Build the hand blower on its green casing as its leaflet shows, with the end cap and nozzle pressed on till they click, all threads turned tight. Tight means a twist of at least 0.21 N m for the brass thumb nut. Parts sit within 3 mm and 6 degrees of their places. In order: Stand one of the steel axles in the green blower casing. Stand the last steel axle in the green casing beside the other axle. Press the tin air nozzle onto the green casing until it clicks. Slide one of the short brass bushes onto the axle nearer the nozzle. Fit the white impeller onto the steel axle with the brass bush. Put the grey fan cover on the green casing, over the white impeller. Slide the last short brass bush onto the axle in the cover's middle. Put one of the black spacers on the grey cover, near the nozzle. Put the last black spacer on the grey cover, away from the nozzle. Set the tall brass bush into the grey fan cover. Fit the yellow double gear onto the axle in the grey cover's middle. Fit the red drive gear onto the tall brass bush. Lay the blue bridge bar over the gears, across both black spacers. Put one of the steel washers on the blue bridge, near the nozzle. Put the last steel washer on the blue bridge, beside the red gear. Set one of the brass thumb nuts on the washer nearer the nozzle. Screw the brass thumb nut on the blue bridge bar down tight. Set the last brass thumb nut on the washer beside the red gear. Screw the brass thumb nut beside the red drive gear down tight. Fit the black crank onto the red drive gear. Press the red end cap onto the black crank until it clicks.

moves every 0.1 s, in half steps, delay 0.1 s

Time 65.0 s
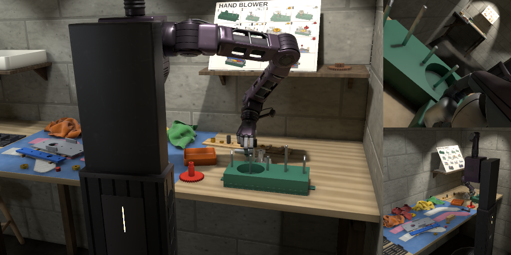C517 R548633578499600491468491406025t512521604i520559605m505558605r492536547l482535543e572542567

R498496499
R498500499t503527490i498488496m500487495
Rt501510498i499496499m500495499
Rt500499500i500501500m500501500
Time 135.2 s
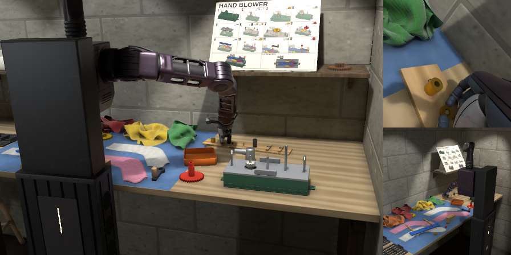C517 R528650654500600500496500600006t515525590i515552591m506536554r492534549l482533544e521564581

R496480499
R494476494501498498500
R490476486498496499500
R487480470498492499500r499501499l500501499e511478474
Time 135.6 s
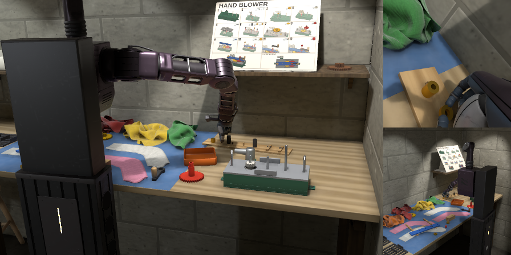C517 R528647653500600500495500600007t515525591i515552592m505537553r492534548l482534543e522561580

R486482450498490499500e516476457
R490478433497490501500e519482437
R498474423497490501500e518486421
R506472419498490499500
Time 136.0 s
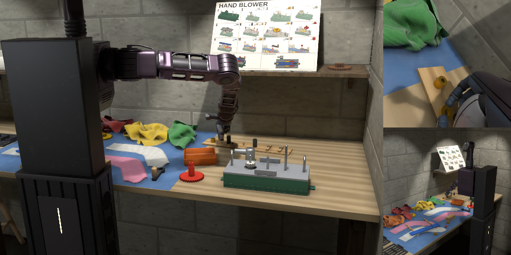C517 R526642642500600498488502599007t515525591i515552592m505537553r491535547l482535542e525557571

R513470422498492499500
R518470421497494501500
R521470423497496501500
R525470424
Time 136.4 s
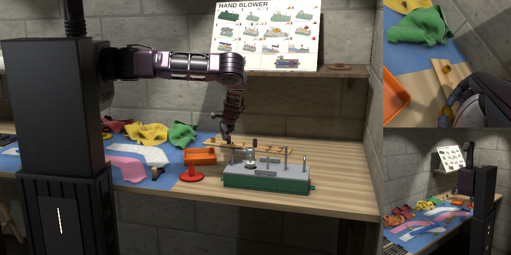C517 R530636625501600497483503599007t515525591i515552592m505537553r491535547l482535542e527553552

R526472427498498499500
R526472427
R531472426
R531474426497502501500
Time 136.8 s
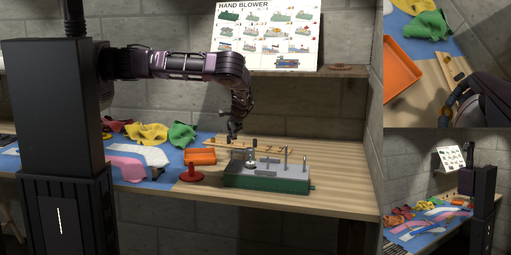C517 R536631610501600497482504598007t515525591i515552592m505537553r491535547l482535542e525550536

R533474427e476500438
R532476429498504499500
R533480427
R533482427497504501500
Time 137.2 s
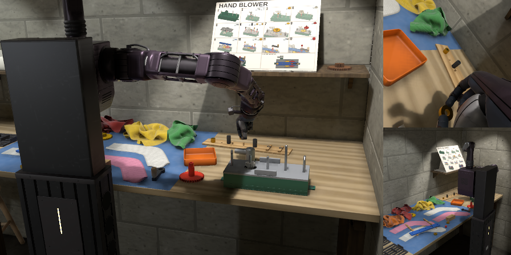C517 R544625592501600496485504599007t515525591i515552592m505537553r491535547l482535542e520550522

R533482427497506501500
R532486424498508499500
R532490424498508499500
R530494424498508499500
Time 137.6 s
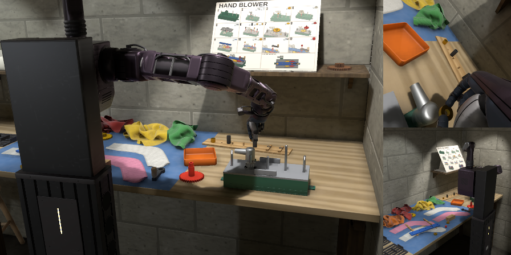C517 R550622577501600495488505599007t515525591i515552592m505537553r491535547l482535542e515549512

R529500425498506499500
R526508428498506499500
R521514435498506499500e486520484
R514516450e491522490
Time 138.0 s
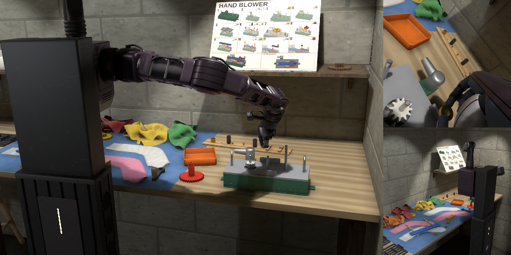C517 R558623558501600494494506600007t515525591i515552592m505537553r491535547l482535542e510551506

R508514467498502499500t500507496r500501499e497516497
R504508482e500510500
hold
hold
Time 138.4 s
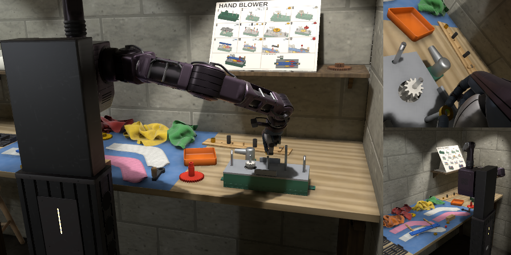C517 R560625551501600493495507600007t515525590i515552592m505537553r491536547l482535542e508554504

hold
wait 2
R498500506
hold
hold
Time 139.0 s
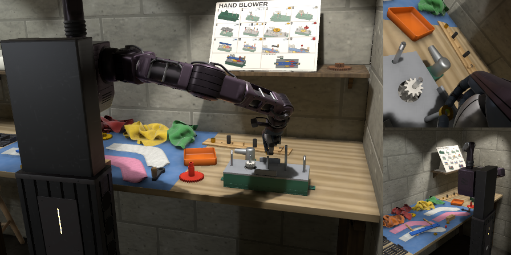C517 R560625552501600493496507600007t515525590i515552592m505537553r491536547l482535542e509554504

hold
R494502498501500496500
R491504495504500495500
R494504498503500497500
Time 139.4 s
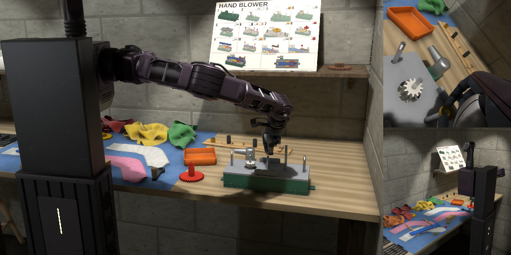C517 R559626552502600494496506600007t515525590i515552592m505537553r491536547l482535542e508554503

R499504502
R502506505
R502506507
R501506504
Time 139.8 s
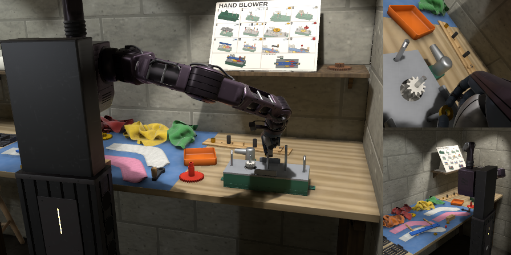C517 R559627551503600495496505600007t515525590i515552592m505537553r491536547l482535542e507555503

R497506501
R497504501
hold
hold
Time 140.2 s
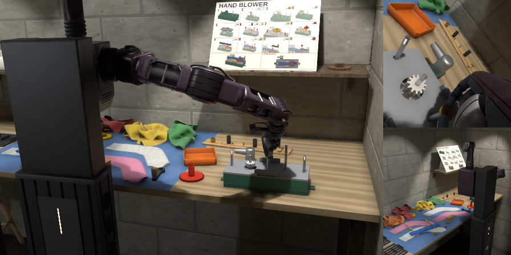C517 R559628551503600495496505600007t515525590i515552592m505537553r491536547l482535542e508556503

R497514503
R497530503
R499532504
R499528502
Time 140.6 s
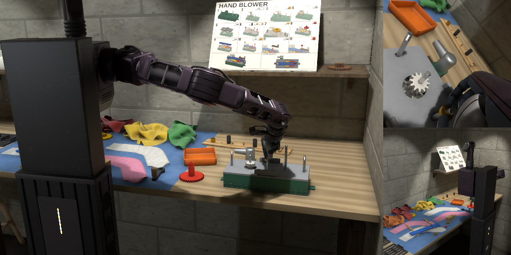C517 R559632551503600495496505600007t515525590i515552592m505537553r491536547l482535542e508558504

R497522501
R496522501t499506498i501495498m500500501
R496518501498500499500t499502499i500498499
Rt500499500i500501500
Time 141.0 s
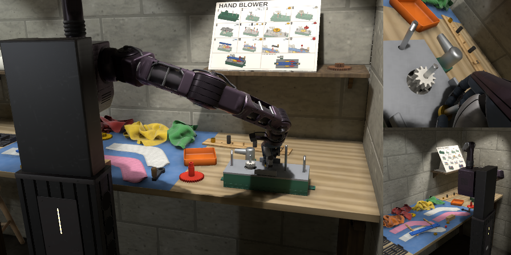C517 R559637552503600495496505600007t515525590i515551592m505538552r491536547l482535542e509561506

Rt500497500i500503500
Rt499494500i499506500
Ri499507500m500500502r500499503l501498502
Rt499498500m500499507l500498504
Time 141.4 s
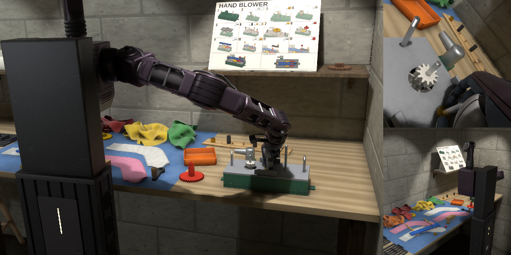C517 R559637552503600495496505600012t515522590i515554592m505538552r491536547l482535542e509561506

Rm500499511r500498506l500499503
Rm500500509r500500504l500500505
Rm500500507r500500503
R497500501m500501507r500500502
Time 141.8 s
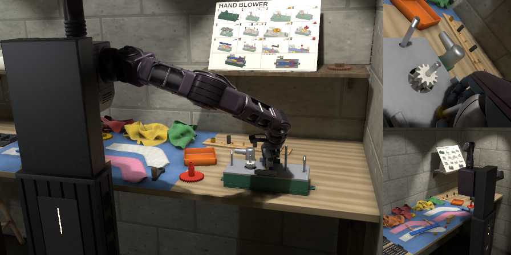C517 R559637552503600495496505600016t514520590i514560592m505537561r491534552l482533546e509561506

Rr500500502
Rl500500501
R497494501m500500503r500500501
R497476501m500501501
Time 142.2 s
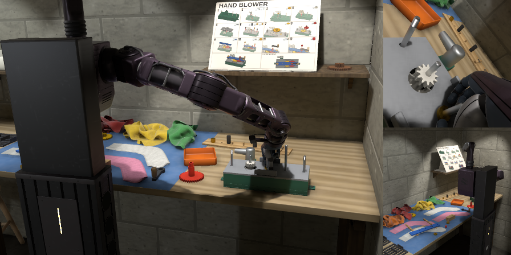C517 R559637552503600495496505600016t514520590i514560592m505538567r492535554l482533549e509561506

R497456501r500499501
R496450501m500500499
R497454501m500499498
R499472504m500499497
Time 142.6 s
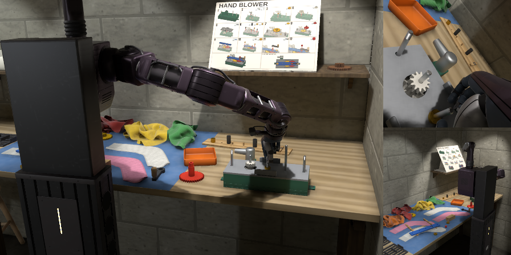C517 R559630551504600495496506600017t514520590i514560592m505538568r492534555l482533550e508557503

Rm500500497
Rm500500497
hold
hold
Rt500498504i500503505m500499503
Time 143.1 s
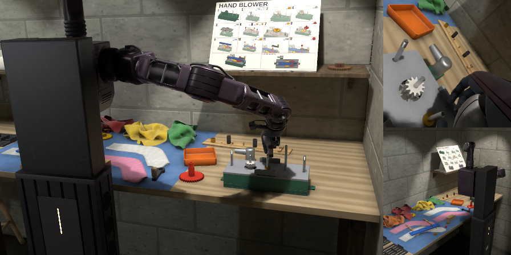C517 R559626552504600495496505600016t514520590i514560592m505537563r492534556l482533550e507555503

Rt500490510i501512511m499503518
Rt501479514i502522513m499523536
Rt501475509i505522508m500544537
Rt499480503m501547523
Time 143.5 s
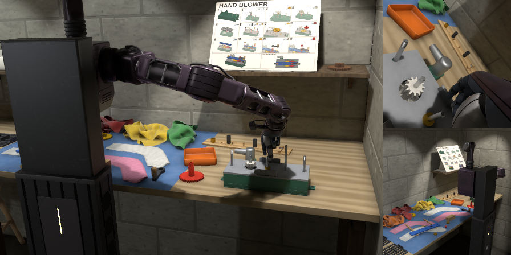C517 R559626552504600495496505600045t515505604i515578605m504547591r492534556l482533550e507555503

Rt498490499i504507499m501532507
Rt498495499m501515500
hold
R499494502t500505501i500495501m500495500
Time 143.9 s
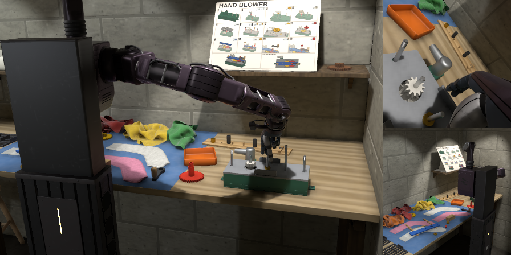C517 R559626552504600495496505600080t513490603i520588605m505588606r492534556l482533550e507555503

R498476506500506500500t500511501i500488501m500489500
R496458516502512501500t500515501i500489500m500489500
R493458544502516501500t500512500m500489500
R490468575502518501500t500511500i500493499m500489500
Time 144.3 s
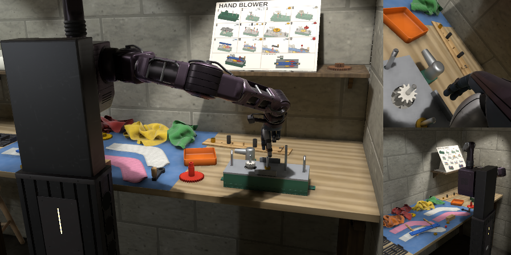C517 R559620554503600495502505600062t513502605i520576606m505578606r492534556l482533550e507553502

R487482595502518501500t500512500i500489500m500488500
R486496603502516501500t500511500i500488500m500488500
R486506605502516501500t500504500i500490500m500494500
R486510605500516500500t500503500i500495500m500495500
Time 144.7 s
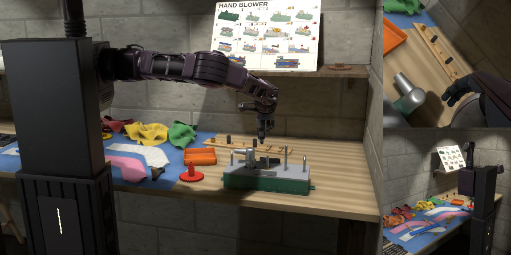C517 R557618574502600496515504599036t513515605i520565605m505564606r492534556l482533550e512547507

R484512605500516500500t500500499i500499500
R482514604502516501500t500506499i500498500m500496499r500500499
R481514600503516499500t500502500m500498500r500500499
R480514597503516499500t500506499i500495499m500497499l501500499
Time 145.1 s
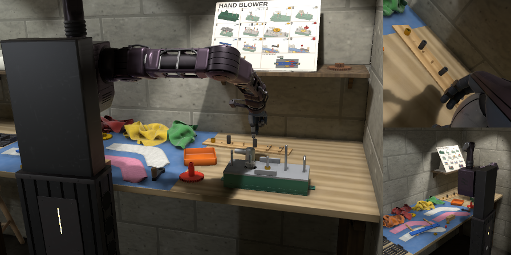C517 R554621597501600496526504596029t513518604i520561605m505560605r492534555l482533550e520545522

R476516596502518501500t500499500i501500500m500501500r500500501l501500500
R476518597502520501500m500502500r500500501
R473518599503520499500
R469518599503522499500i500501500
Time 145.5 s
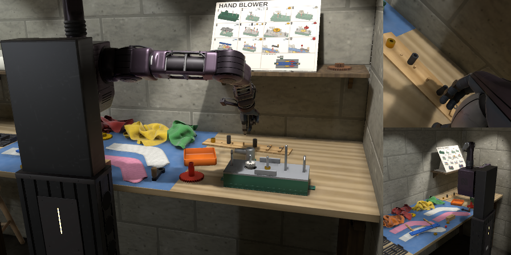C517 R549625618500600497539503592028t513519604i520560605m505560605r492534556l482533550e526549537

R465520596503526499500
R462522593503528499500
R460522588503528499500
R458524583503528499500e488528587
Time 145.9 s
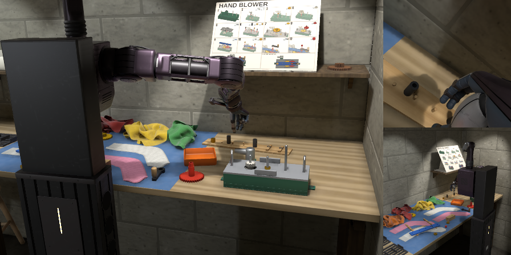C517 R542630639500600499556501583030t513518604i520560605m505561605r492534556l482533550e527557556

R464522564503522499500
R476514544503516499500
R487508523
R495502507
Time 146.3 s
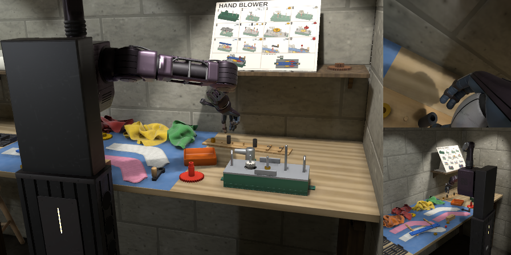C517 R535634652500600500567500574030t513518604i520560605m505561605r492534556l482533550e525562571

hold
R497498497500500500500
R499500497
R499514496
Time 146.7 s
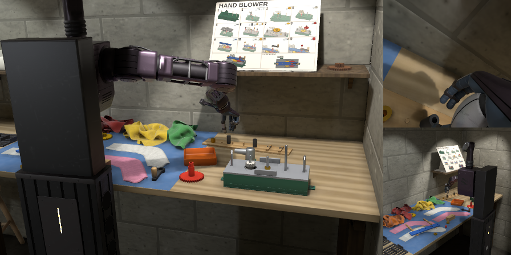C517 R535634652500600500568500574030t513518604i520560605m505561605r492534556l482533550e524563573

R498530493
R498534495
R499530497
R498524499
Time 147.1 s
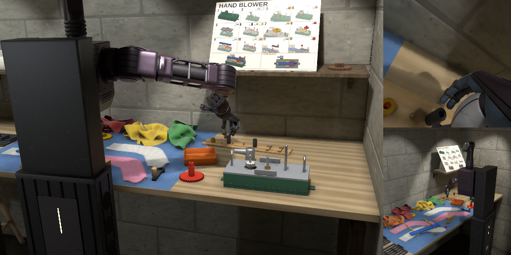C517 R535639651500600500567500574030t513518604i520560605m505561605r492534556l482533550e523565573

R498516499
R498506499
hold
hold
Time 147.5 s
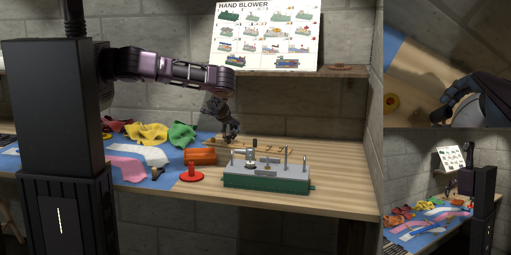C517 R535643651500600500568500574030t513518604i520560605m505561605r492534556l482533550e523567574

Rt500504500i500495500m500495500
hold
Ri500495500m500495500
Rt500503501i500495500m500495500
Ri500495500m500495500
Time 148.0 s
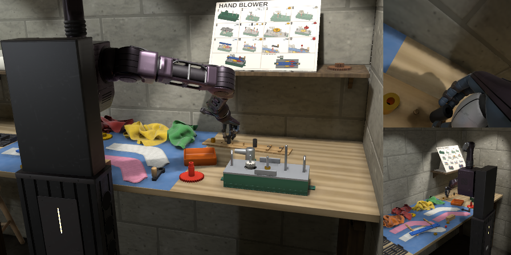C517 R535643651500600500568500574021t513522604i520555605m505556605r492534556l482533550e523567574

Rt500503500i500495500m500495500
Rt500505500i500495500m500495500
Rt500506500i500495500m500495500
Rt499500500i499499500m500495500
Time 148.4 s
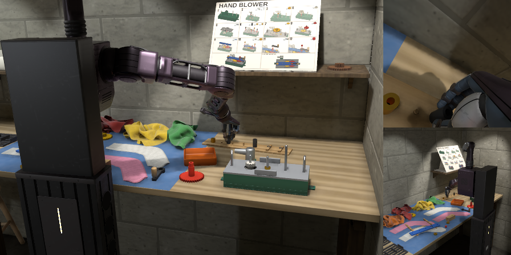C517 R535643651500600500568500574013t513524605i521550606m505550606r492534556l482533550e523567574

Rt500505499i499497499m500498499
Rt501511496i498494497m500496497r500500498l500500499
Rt502516495i499493498m499496497l500500498
Rt501512496i499495498r500500497
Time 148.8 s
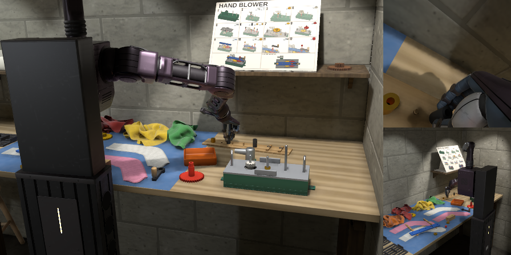C517 R535643651500600500568500574011t513525605i520549605m506548605r492534555l482533549e523567574

Ri499494498l501500498
Rr500500498l501500498
Ri499493498r500500498
Rr500500498l500500498
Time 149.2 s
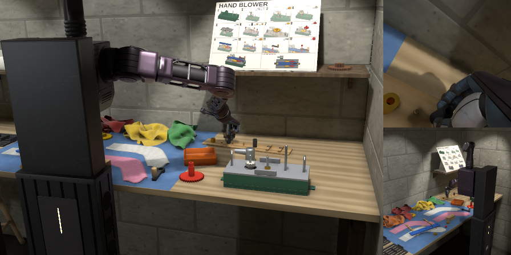C517 R535643651500600500568500574010t513526604i520550606m504549605r492533552l483533547e523567574

Rt500511497r500500498l500500498
Rr500500498
Rm501495498r500500498l500500498
Rt501512496i498493497r500501498
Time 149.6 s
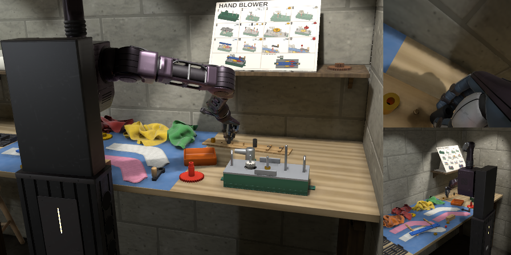C517 R535643651500600500568500574009t513526604i521549606m504549605r492533550l482533545e523567574

Rl500501499
hold
R497498497t501513496m499494497r500501499
R498498495
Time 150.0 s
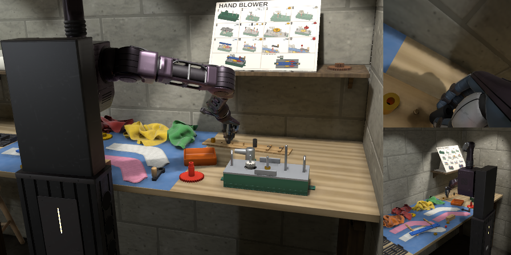C517 R535643651500600500567500574010t513526604i521549605m506549605r492534548l482534543e523567574

Rl500501499
Rt501514496i498492497r499501499
hold
R498498499m500494497
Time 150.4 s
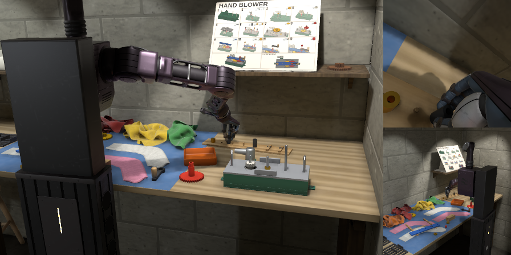C517 R535643651500600500567500574009t513527604i520549605m505548605r492535547l482535543e523567574

R499486497
R498472489
R495468466
R495470443
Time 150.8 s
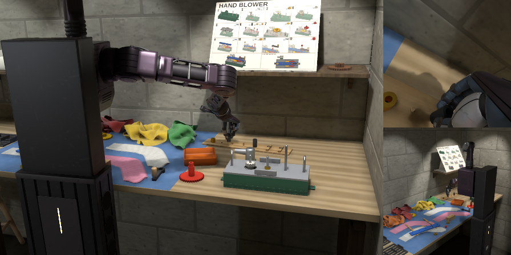C517 R535640649500600500568500574009t513527604i520549605m505548605r491535547l482535543e524565572

R495468420
R494466404
R494466398
R494466398
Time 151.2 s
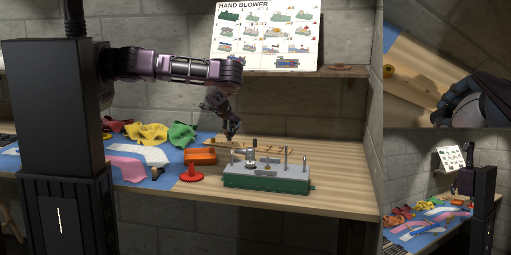C517 R535633631500600501568499574009t513527604i520549605m505548605r491535547l482535543e527559556

R493466400
R492466397
R492466397e477452405
R493466400
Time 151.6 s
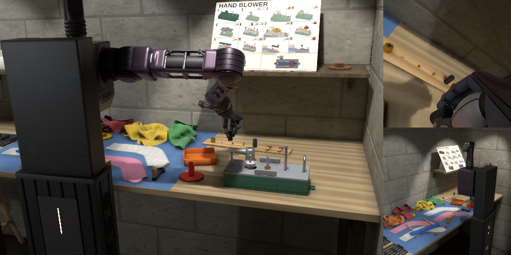C517 R533625609501600501567499574009t513527604i520549605m505548605r491535547l482535543e525548536

R494468398
R492470397
R490472397
R490476397
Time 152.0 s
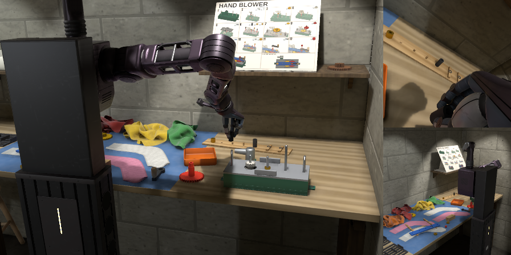C517 R532618587500600501568499574009t513527604i520549605m505548605r491535547l482535543e517537516

R492484399
R492490404
R494494423
R496498447
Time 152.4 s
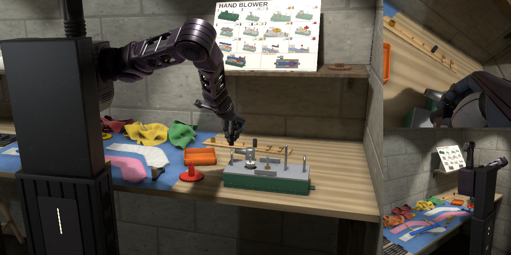C517 R530615565500600501568499574009t513527604i520549605m505548605r491535547l482535543e502527501

R497502473t500514495r500501500
hold
hold
hold
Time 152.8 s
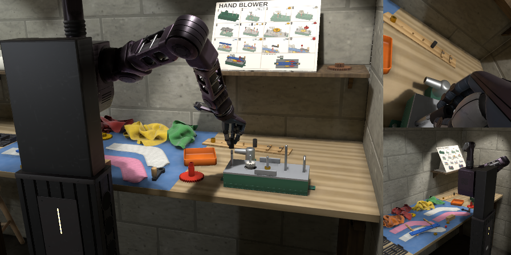C517 R530615559500600500567500574009t513527604i520549605m505549605r491536547l482535543e497524497

hold
hold
R501500504
hold
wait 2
